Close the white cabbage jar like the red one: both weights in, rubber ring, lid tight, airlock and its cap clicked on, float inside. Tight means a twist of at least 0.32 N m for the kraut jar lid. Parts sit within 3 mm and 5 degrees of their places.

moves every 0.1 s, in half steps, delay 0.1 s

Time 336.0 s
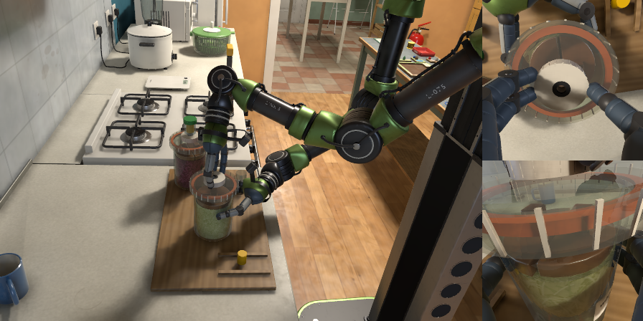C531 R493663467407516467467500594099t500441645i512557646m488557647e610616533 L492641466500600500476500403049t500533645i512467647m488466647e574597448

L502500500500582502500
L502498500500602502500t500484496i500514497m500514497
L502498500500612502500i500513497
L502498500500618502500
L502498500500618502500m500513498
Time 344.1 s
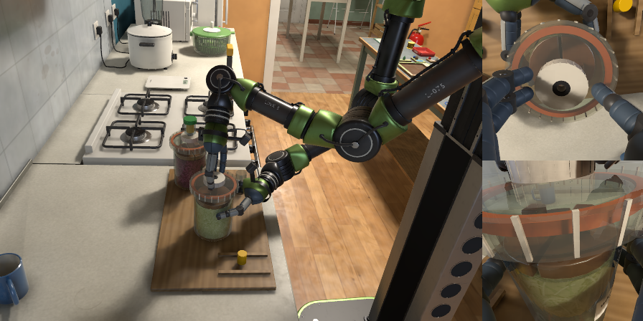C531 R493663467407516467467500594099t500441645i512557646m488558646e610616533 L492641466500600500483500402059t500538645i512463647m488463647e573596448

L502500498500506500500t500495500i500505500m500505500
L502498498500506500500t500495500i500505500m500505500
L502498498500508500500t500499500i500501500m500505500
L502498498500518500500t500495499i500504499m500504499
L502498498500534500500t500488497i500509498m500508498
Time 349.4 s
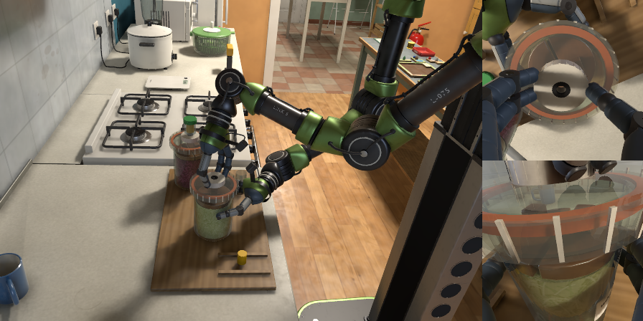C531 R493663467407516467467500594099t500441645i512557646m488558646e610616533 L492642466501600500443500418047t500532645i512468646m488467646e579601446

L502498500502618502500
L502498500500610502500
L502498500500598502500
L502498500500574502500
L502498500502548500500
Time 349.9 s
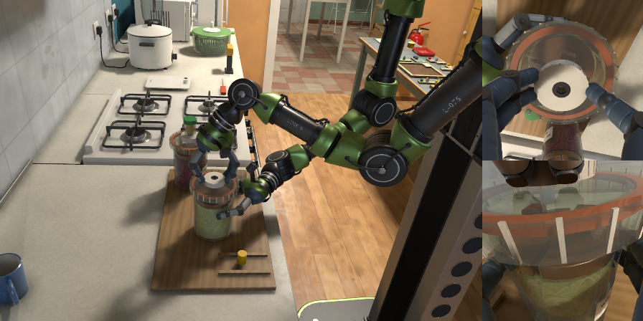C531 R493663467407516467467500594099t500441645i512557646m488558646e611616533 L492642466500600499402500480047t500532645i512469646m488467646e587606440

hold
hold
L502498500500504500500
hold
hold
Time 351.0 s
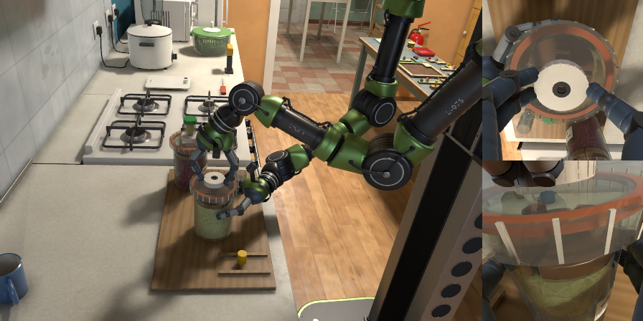C531 R493663467407516467467500594099t500441645i512557646m488558646e610616533 L492642466500600500400500498049t500533645i512468647m488466647e588607438

L504496499500416500500t500504500i500496500m500496500
L504498501500398500500t500505500i500495500m500496500
L502498500500386502500m500497500
L500498498500380502500
L500496498498380502500
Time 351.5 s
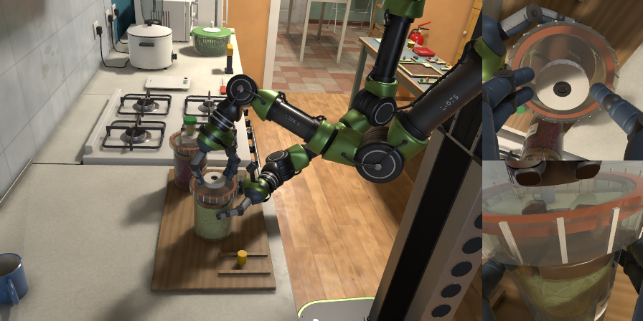C531 R493663467407516467467500594099t500441645i512557646m488558646e610616533 L492641466501600500415501447060t500539645i512462646m488462647e584604442

L502496498498388502500
L502496498498400500500
L502498498498426500500
L502498498500452500500
L502498498500474500500
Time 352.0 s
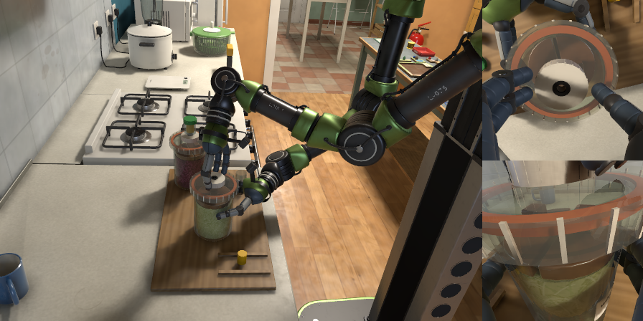C531 R493663467407516467467500594099t500441645i512557646m488558646e610616533 L492641466500600500472500404061t500539645i512462646m488461647e575597448

hold
hold
hold
hold
L502502500500502500500t500496500i500504500m500504500
L504504501500504500500t500495500i500505500m500505500
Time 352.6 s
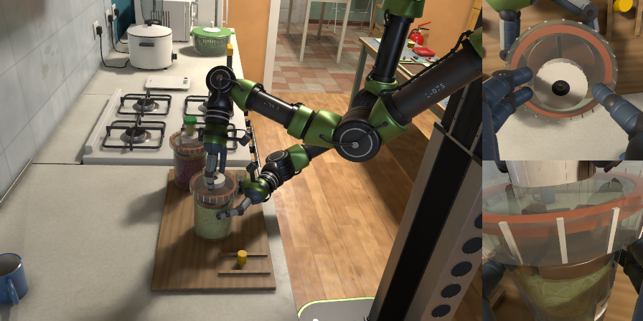C531 R493663467407516467467500594099t500441645i512557646m488558646e610616533 L492641466500600500483500401061t500540645i512462646m488461647e573596448

L504504501500506500500i500505500m500505500
L504502499500506500500t500495500i500505500m500505500
L502498498500506500500t500496500i500505500m500505500
L502498498500508500500t500501500i500501500m500505500
L502498498500520500500t500497500i500503500m500503500
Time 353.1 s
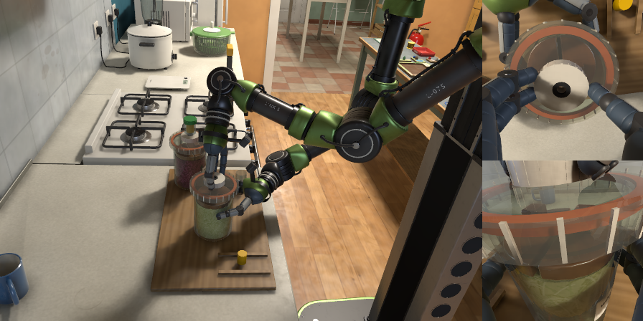C531 R493663467407516467467500594099t500441645i512557646m488558646e610616533 L492642466500600500480500402051t500534645i512467647m488467647e574596448

L502498498500536500500t500490498i500508498m500507498
L502500498500564500500t500483496i500513497m500511497
L502500498502590500500t500484496i500513497m500512497
L502498498502612502500t500483496i500514497m500513497
L502498498500622502500
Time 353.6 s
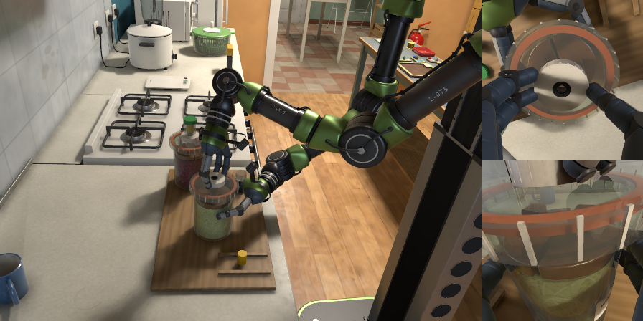C531 R493663467407516467467500594099t500441645i512557646m488558646e611616533 L492642466501600500453500412048t500533645i512468646m488468646e578599447

L502498500500614502500
L502498500500600502500
L502498498502582502500
L502498498502572502500
L502498498502560502500
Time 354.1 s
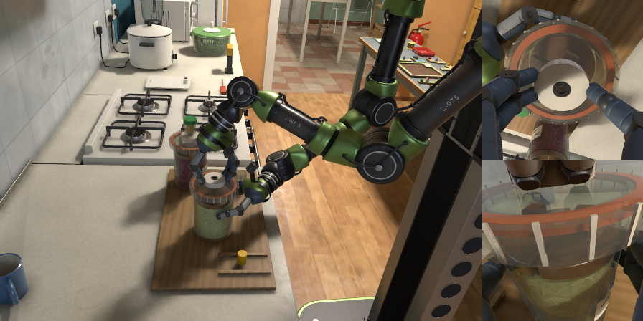C531 R493663467407516468467500594099t500441645i512557646m488558646e611616533 L492642467501600500406500465047t500533645i512468646m488469646e586605441

L502498500500554502500
L502498500500542500500
L502498498500532500500
hold
hold
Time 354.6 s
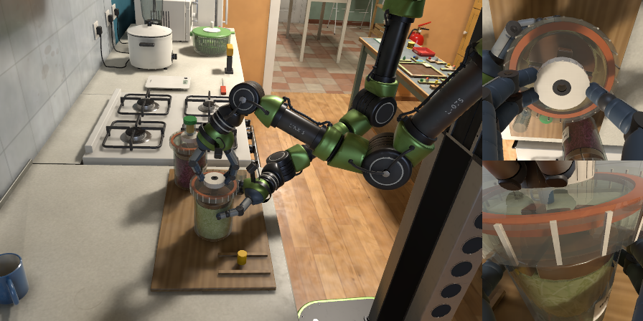C531 R493663467406516469468500595099t500441645i512557646m488557646e611616533 L492642467500600500400500496047t500532645i512467646m488470646e588607439

hold
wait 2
Rt500514501i500490501m500490501 Lt500492499i500508499m500505499
Rt500501500i500500501m500500501 Lt500501500i500501500m500501500
Rt500499500i500501500m500501500 Lt500501500i500499500m500498500
Rt500498500i500503500m500503500 Lt500502500i500498500m500497500
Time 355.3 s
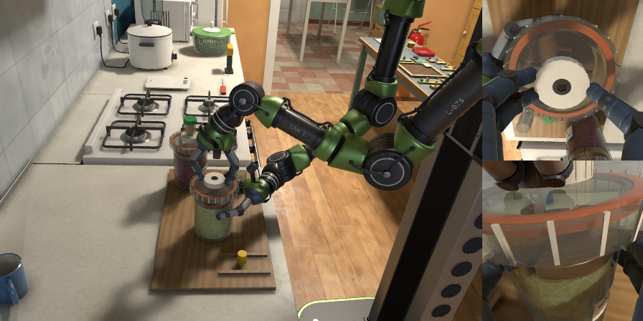C531 R493663467406516469469500595101t500439645i512557646m488557646e611616533 L492642467500600500400500500049t500533645i512466647m488469646e589607438

Rt500497501i500504500m500504500 Lt500503500i500497500m500496500
Rt500493500i500508500m500508500 Lt500505500i500495500m500494500
Rt500492500i500510500m500509500 Li500496500m500494500
Rt500495500 Li500498500
Lm500498500
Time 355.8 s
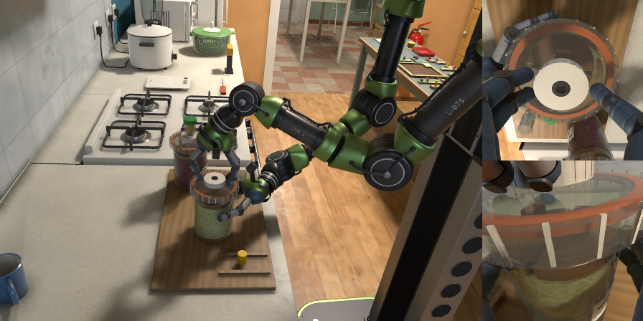C531 R493663467407516467467500594117t500431645i512566647m488566646e610616533 L492642466500600500400500502059t500538645i512462647m488463646e589607438

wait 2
L502498500500498500500
R512496502 L502496500500490500500
R527494508 L502494498500474500500
R550492516 L502494498500452500500
R574488525 L504496499500426500500
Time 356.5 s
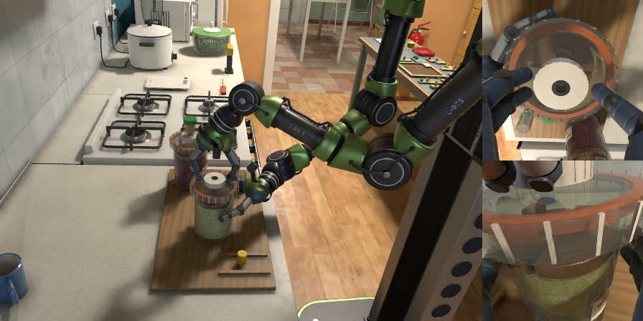C531 R494662467407516467467500594123t500430645i512570646m488569646e612616534 L492642467500600500400500497061t500539645i512461647m488461646e588607438

R582486529 L504498501500404500500
R574486525 L504498501500388500500
R553488519 L502498498498380502500
L500498498498376502500
L498498498498380502500
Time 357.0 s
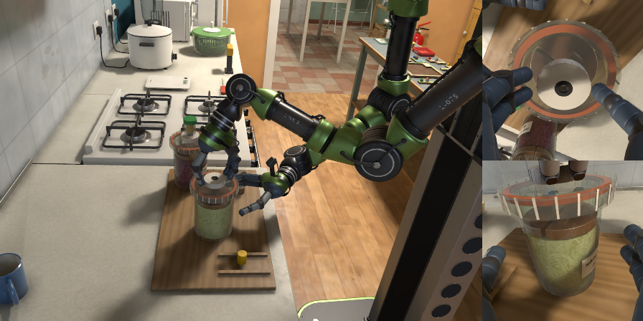C531 R508660472407516467467500594123t500430645i512570646m488569646e625615540 L493642467501600501420501439061t500539645i512461647m488461646e584604443

L498496498498388502500
L500496498498408500500
L502496498500436500500
L504496499500464500500
L504498499
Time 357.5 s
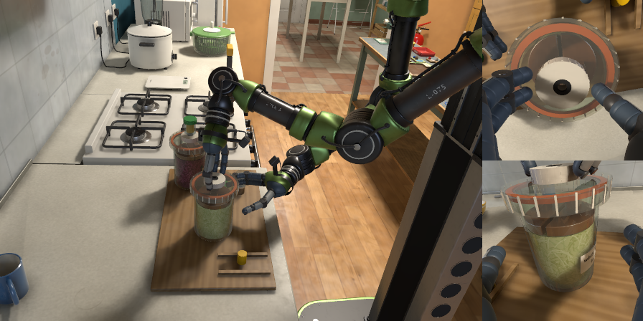C531 R509660473407516467467500594123t500430645i512570646m488569646e626615541 L492641466500600500479500402061t500539645i512461647m488461646e574597448

L504498499500494500500
hold
hold
hold
L502502498t500495500i500505500m500505500
L503504496
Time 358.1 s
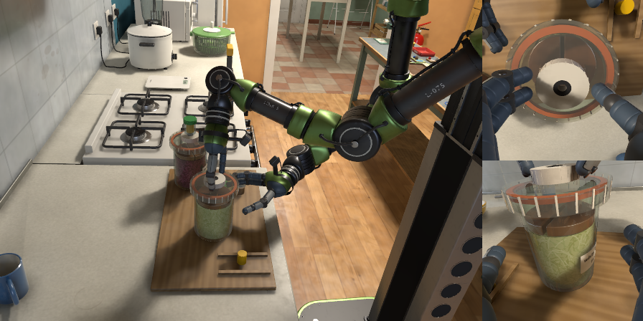C531 R509660473407516467467500594123t500430645i512570646m488569646e626615541 L492641466500600500486500401061t500539645i512461647m488461646e573596449

Li500505500m500505500
Lt500496500i500505500m500505500
Lt500496500i500505500m500505500
L502498498500498500500t500501500i500501500m500501500
Lt500490499i500508499m500508499
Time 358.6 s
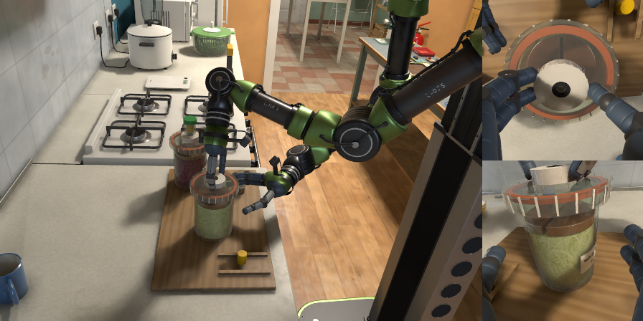C531 R509660473407516467467500594123t500430645i512570646m488569646e626615541 L492642466500600500486500401050t500534645i512467647m488467647e573596448

L502496498t500478494i500517496m500516496
L502492498500500500500t500469489i500524493m500524493
L502488500
L502484500t500471489i500525493m500525493
R504498499 L502482500t500471490
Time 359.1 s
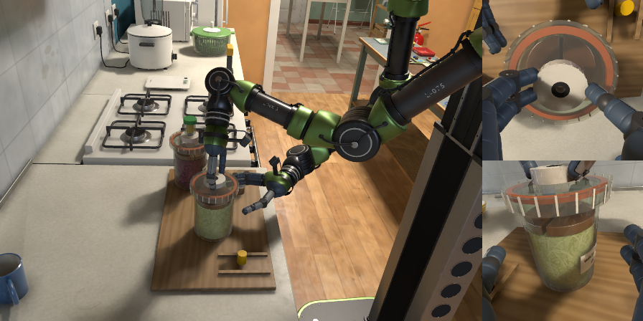C531 R509660473407516467467500594123t500430645i512570646m488569646e626615541 L492642466501600500487500401047t500531644i512468646m488468646e573596448

L502482500
hold
hold
hold
hold
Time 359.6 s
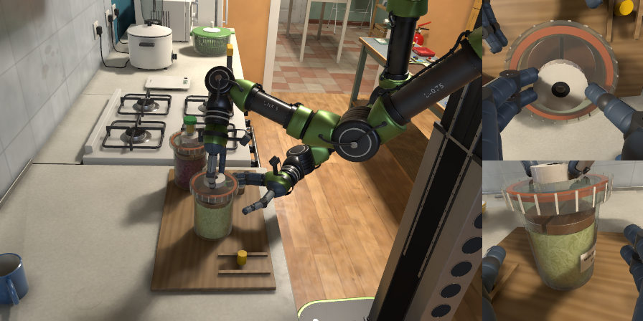C531 R509660473407516467467500594123t500430645i512570646m488569646e626614541 L492641466501600500487500401047t500531645i512468647m488468646e573596448

hold
hold
L502484498
L502482498
L502482500500504500500
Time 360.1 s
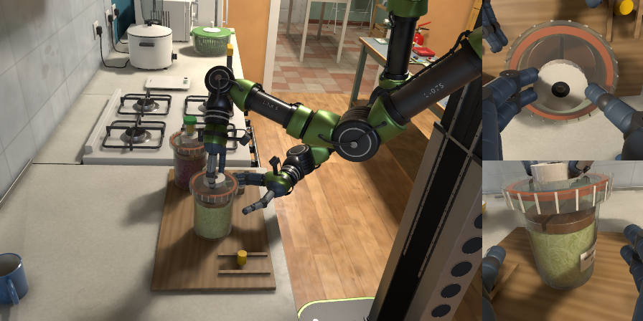C531 R509660473407516467467500594123t500430645i512570646m488569646e626614541 L492641466500600500487500401047t500531645i512468647m488468646e573596448

L500484500500512500500
L497476504500524500500
L493476505500536500500
L488478508502548502500
L484484509502560502500
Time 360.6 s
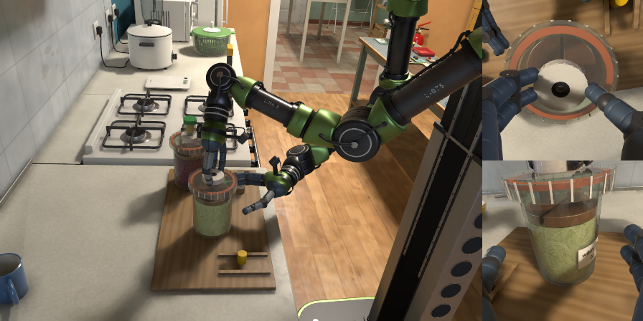C531 R509660473407516467467500594123t500430645i512570646m488569646e626614541 L491639467501600500474500403047t500531645i512468647m488468646e573596449

L482488511502572502500
L477488512500580502500
L477488512500586500500
L475488513500590502500
L475486513502590502500
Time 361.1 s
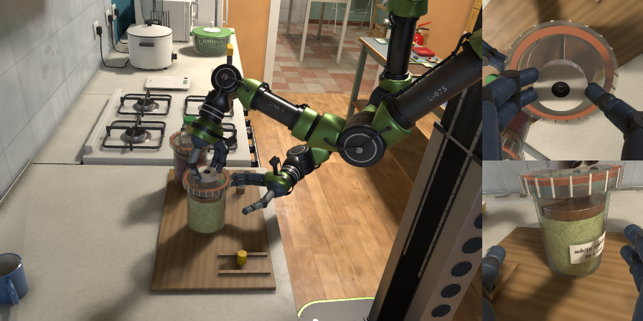C531 R509660473407516467467500594123t500430645i512570646m488569646e626614541 L486639469501600500430501428047t500531645i512468647m488468646e576598447

L475488511502588502500
L475486511502582502500
L478488510500576502500
L482486511500566502500
L486486507502556502500
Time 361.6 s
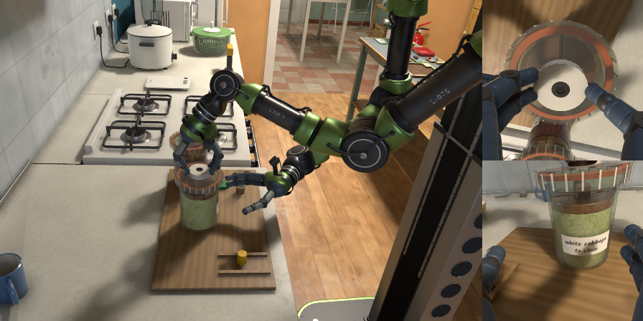C531 R509660473407516467467500594123t500430645i512570646m488569646e626614541 L481639472501600500402501478047t500531645i512468647m488468646e577600444

L491486506502542502500
L495488503502528500500
L500492502500516500500
L502496500
L502500498
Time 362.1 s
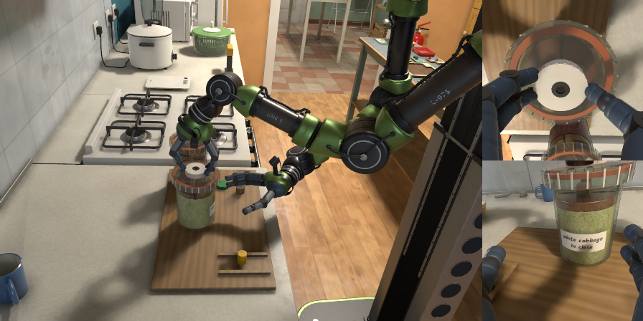C531 R509660473407516467467500594123t500430645i512570646m488569646e626614541 L479639473500600500400500502047t500531645i512468647m488468646e577600443

L502502498
L504502499
L504500499
hold
hold
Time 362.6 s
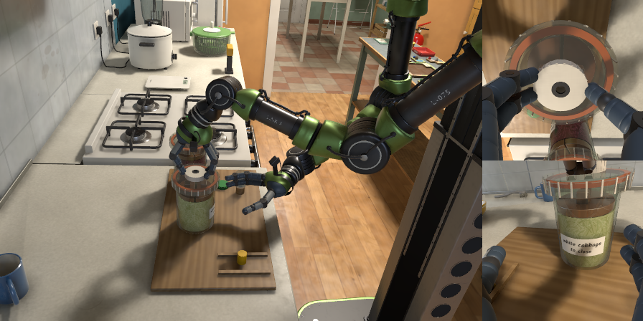C531 R509660473407516467467500594123t500430645i512570646m488569646e626614541 L479642473500600500400500503047t500531645i512468647m488468646e577600443

hold
L504500499t500485496i500513497m500513497
Lt500499500i500500501m500500501
L504500499t500501500i500498500m500498500
Lt500502500i500497500m500497500
Lt500503500i500496500m500496500
Lt500505500i500494500m500495500
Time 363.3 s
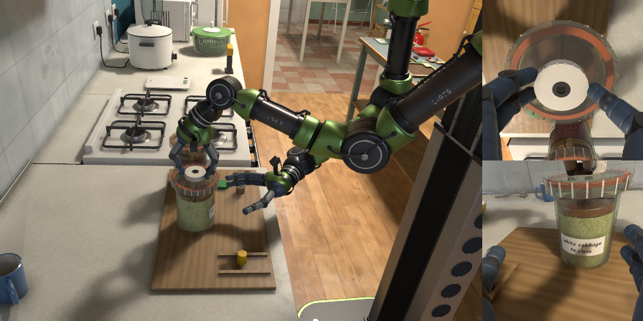C531 R509660473407516467467500594123t500430645i512570646m488569646e626614541 L479642473500600500400500503052t500535645i512466647m488466647e577600443

Lt500505501i500496500
hold
hold
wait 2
L504498501500498500500
L504496501500488500500
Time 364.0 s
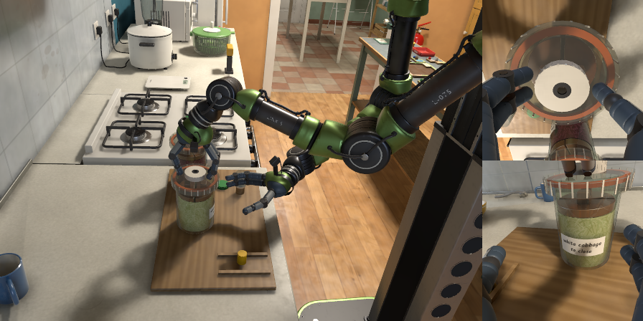C531 R509660473407516467467500594123t500430645i512570646m488569646e626615541 L479642473500600500400500503062t500540646i512462647m488461647e577600443

L504494501500474500500i500499499
L504494499500450500500
L504496499500422500500
L504498499500398500500
L502498498500382502500
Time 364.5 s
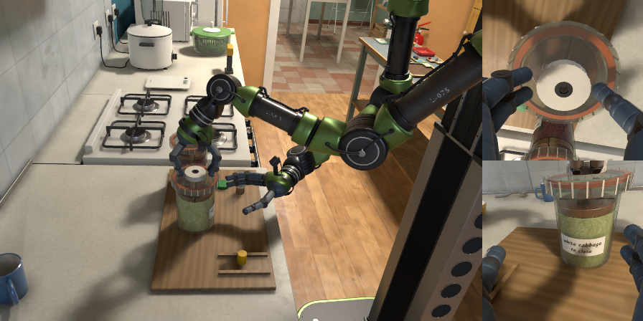C531 R509660473407516467467500594123t500430645i512570646m488569646e626615541 L480642473501600500403501474062t500540646i512461646m488461647e576599445

L500496498500374502500
L500496498498370502500
L500496498498374502500
L502496498498384502500
L502496498498406502500
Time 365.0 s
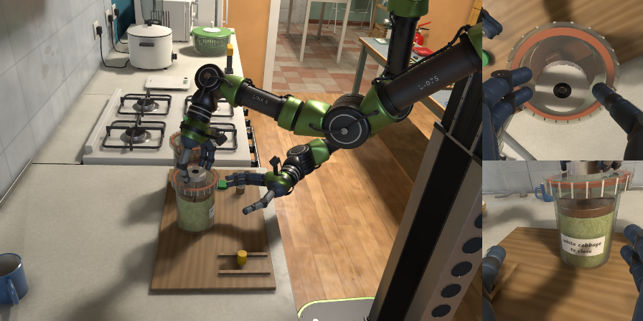C531 R509660473407516467467500594123t500430645i512570646m488569646e626615541 L479642473500600501456501410063t500540646i512461646m488461647e567590452

L503496496498434500500
L503496496500462500500
L503496496500482500500
L504498499
hold
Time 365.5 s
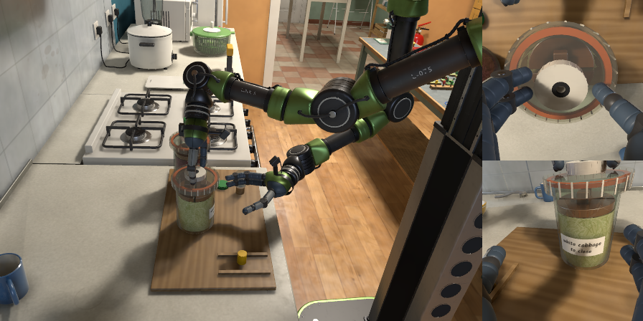C531 R509660473407516467467500594123t500430645i512570646m488569646e626614541 L480641473500600500492500400063t500540646i512461646m488461647e560582455

hold
hold
L500500500t500496500i500504501m500504500
L498502500t500495500i500505501m500505500
Lt500495500m500505500
Lt500495500i500505500m500505500
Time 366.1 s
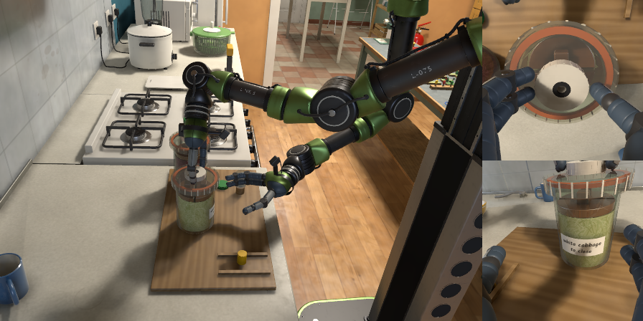C531 R509660473407516467467500594123t500430645i512570646m488569646e626614541 L479642473500600500492500400056t500537646i512464647m488464647e560581455

Lt500495500i500505500m500505500
Lt500499500i500506500m500505500
L502496498t500494499i500504499m500504499
Lt500482495i500513497m500513497
L503492496t500471490i500521494m500521494
L502486498t500469488i500523493m500523493
L502482498t500469489i500525493m500525493
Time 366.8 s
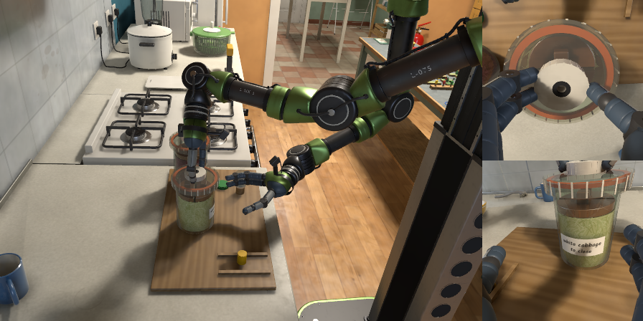C531 R509660473407516467467500594123t500430645i512570646m488569646e626615541 L479642473500600500492500400047t500533645i512468647m488468647e559581455

L504478499500500500500
L504476499500506500500
L502474498500514500500
L502478500500528500500
L502482500502544500500
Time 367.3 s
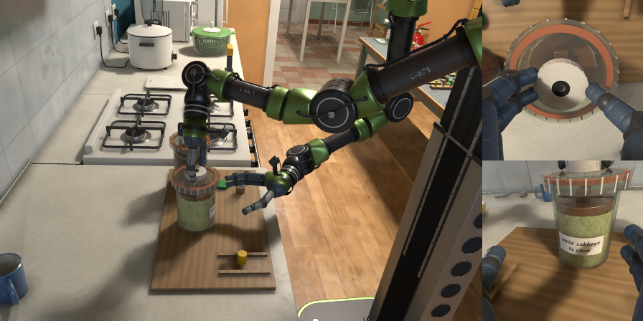C531 R509660473407516467467500594123t500430645i512570646m488569646e626615541 L479641473501600500489500401047t500532645i512468647m488468647e560582454

L502476498502562502500
L502478498502576502500
L502478498500588502500
L502484498500596502500
L504486499500600502500
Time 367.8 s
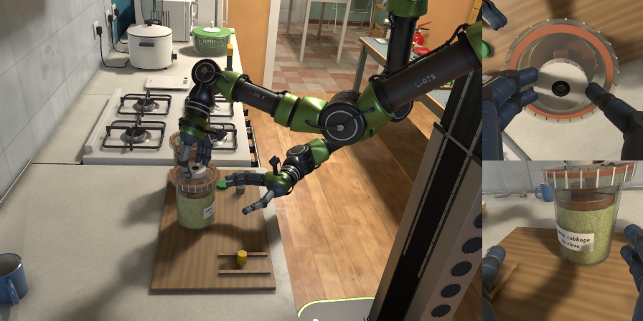C531 R509660473407516467467500594123t500430645i512570646m488569646e626614541 L479639473501600501451501413047t500532645i512468647m488468647e566589452

L503486496500602502500
L503486496500598502500
L503486496500592502500
L502488498502582502500
L502488498502570502500
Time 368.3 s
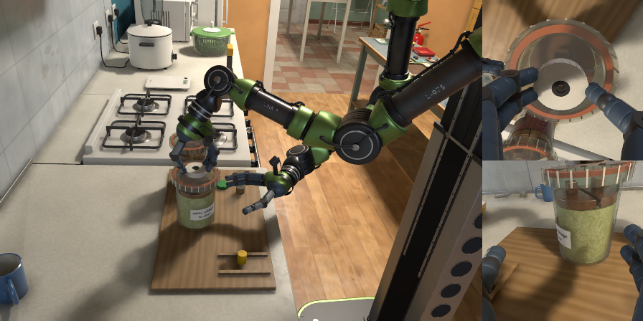C531 R509660473407516467467500594123t500430645i512570646m488569646e626614541 L479639473501600500407501463047t500532645i512468647m488468647e574597446

L502488498502552502500
L502486498500536502500
L504492499500520500500
L504496499
L504500499
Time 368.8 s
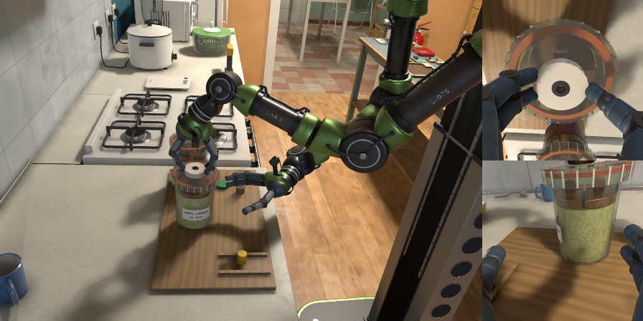C531 R509660473407516467467500594123t500430645i512570646m488569646e626614541 L479639473500600500400500498047t500532645i512468647m488468647e576599443

L504502501
L504502501
L504500501
hold
L502492498
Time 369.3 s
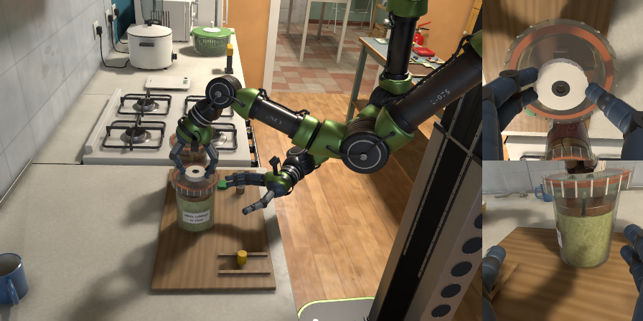C531 R509660473407516467467500594123t500430645i512570646m488569646e626614541 L479642473501600500400501499047t500532645i512468647m488468647e577600443

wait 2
Rt500505500i500495500m500495500 L504500499t500477493i500520495m500519495
Rt500513500i500487500m500487500 Lt500492499i500507499m500507499
Rt500513500i500488500 Lt500501500i500499500m500499500
Rt500512500i500488500m500488500 Lt500502500i500498500m500498500
Rt500512500i500488500m500488500 Lt500502500i500497500m500497500
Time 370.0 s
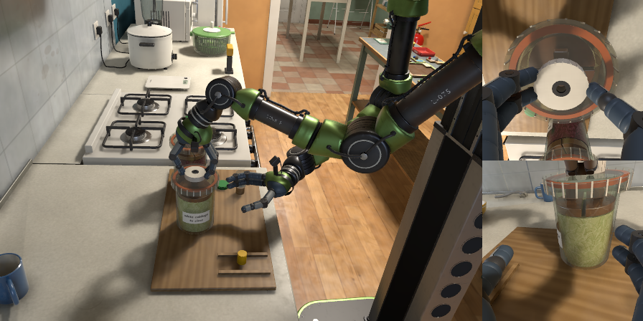C531 R509660473407516467467500594101t500440645i512559646m488559646e626614541 L479642473500600500400500499049t500533645i512467647m488467647e577600443

Rt500513500i500488500m500487500 Lt500503500i500496500m500496500
Rt500512500i500488500m500488500 Lt500505500i500495500m500495500
Rt500512500i500488500m500488500
Rt500512500i500488500m500488500
Rt500503500i500498500m500498500
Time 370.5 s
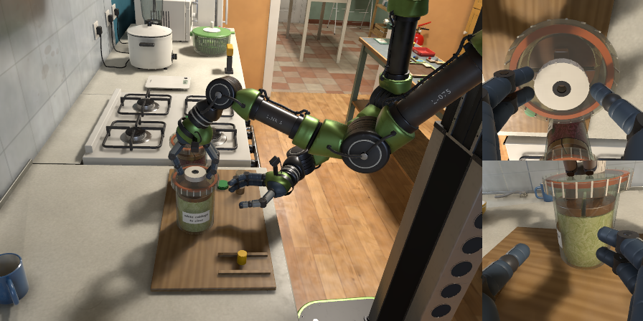C531 R509660473407516467467500594067t500458645i512542646m488541646e626614541 L479642473500600500400500499060t500539645i512462647m488462647e577600443

Rt500507499i500495500m500495500
Rt500503500
Rt500504500i500495500m500495500
Rt500502500i500498500m500498500
Rt500512498i500491499m500491499
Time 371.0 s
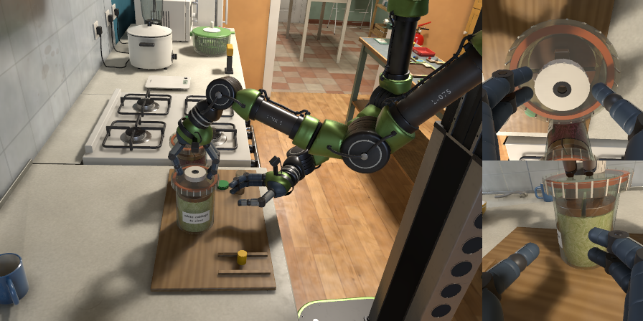C531 R509660473407516467467500594050t500467645i512534647m488533647e626615541 L479642473500600500400500499062t500540645i512461647m488461647e577600443

Rt500501500i500498500m500498500
R502498500502498500500i500499500 L502494498
R503494505515494507500 L502478498
R506490509531488517500 L502460498
R511484518552480527500 L502448500
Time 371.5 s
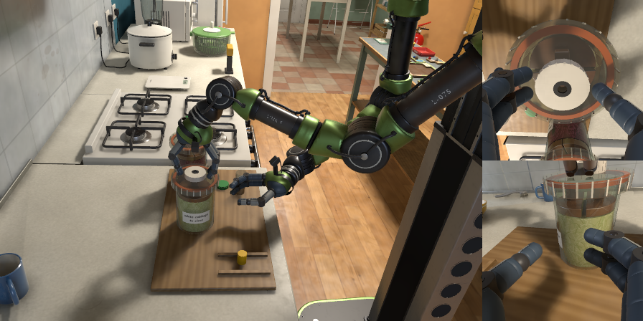C531 R509660473407516467466498594044t500469645i512530646m488530646e626614541 L479641473501600500400501499062t500540645i512461647m488461647e576600443

R513480525569474534500 L502446500
R512476529580470539500 L502460500
R512474531586470540500 L502476498
R512474533590468541500
R512474533590468541500
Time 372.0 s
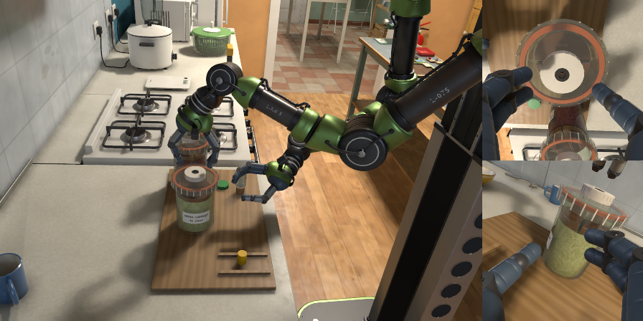C531 R511656477411512457457452576045t500469645i512531646m488530646e631614541 L479633473500600500400500499062t500540645i512461647m488461647e575598444

R510474533590466541500
R508472532588464538500
R506472530588462538500
R505472527587460536500
R501474527587456536500
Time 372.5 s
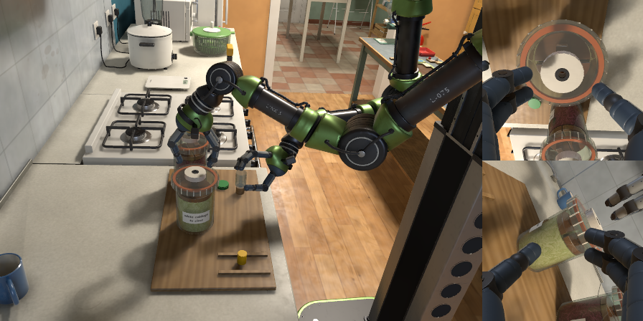C531 R513651483419518444464409522045t500469645i512531646m488530646e635613540 L479633473500600500400500499062t500540645i512461647m488461647e575598444

R499474526585454534500
R497476526583450531500
R497478526582446527500
R495482525581444525500
R495486525580440520500
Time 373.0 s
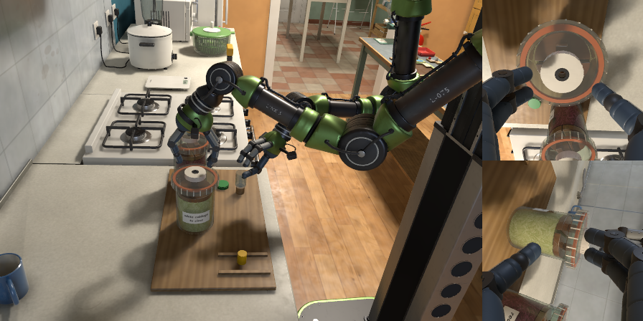C531 R513646488433536435490409460045t500469645i512531646m488530646e632614540 L479633473500600500400500499062t500540645i512461647m488461647e575598444

R496494530578438516500
R496500532577434512500
R497508536576432507500
R496516540577432503500
R496522542576430499500
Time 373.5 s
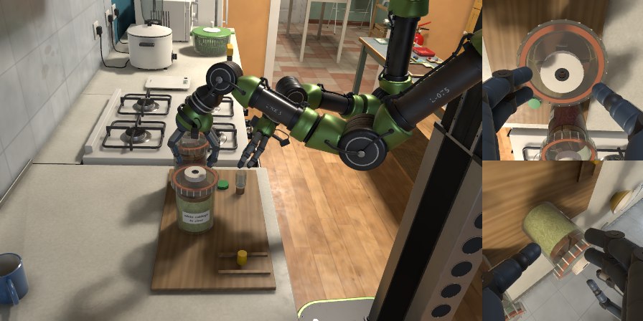C531 R512646494456565438525442422045t500469645i512531646m488530646e623615537 L479633473500600500400500499062t500540645i512461647m488461647e575598444

R496526542575430495500
R497528544573428492500
R497530544571428490500
R497532544572426488500
R498534542570428486500
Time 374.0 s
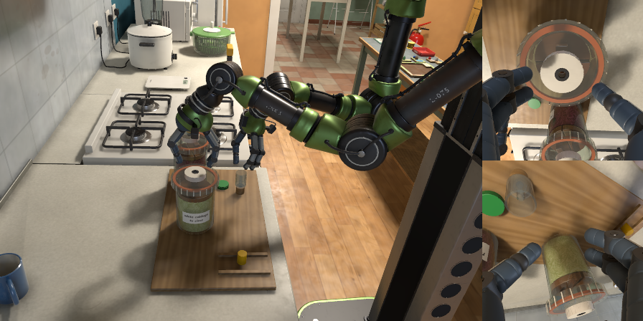C531 R511652503483591463563481425045t500469645i512531646m488530646e613616534 L479633473500600500400500499062t500540645i512461647m488461647e575598444

R499530536562438488500
R500524529549452490500
R502514519530470494500
hold
R502500502506494499500
